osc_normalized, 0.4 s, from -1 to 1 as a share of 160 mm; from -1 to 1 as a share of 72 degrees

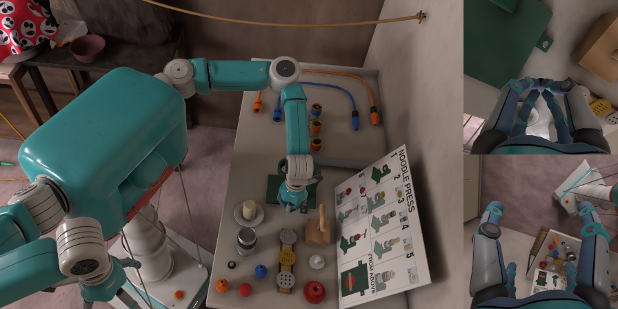R 328 -329 376, 0 0 -100, 0 100 0, 126, tips 0 -73 123, 72 0 123, 0 72 123, -72 0 123. L 483 228 56, 0 0 -100, 98 19 0, 9, tips 0 11 123, 11 0 123, 0 -11 123, -11 0 123. Base. Camera 659 -439 1147, -32 54 -78, 85 52 1

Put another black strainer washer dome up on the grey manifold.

[0.000, 0.000, 0.000, 0.000, 0.000, 0.000, -1.00, 0.000, 0.000, 0.000, 0.000, 0.000, 0.000, 0.000, 0.000, 0.000, 0.000, 0.000, 0.000, -0.017, 0.069, 0.574, 0.000, 0.000, 0.000, 1.00, 0.000, 0.000, 0.000, 0.000, 0.000, 0.000, 0.000, 0.000, 0.000, -0.006, 0.000, 0.006, 0.000, 0.000, 0.000]
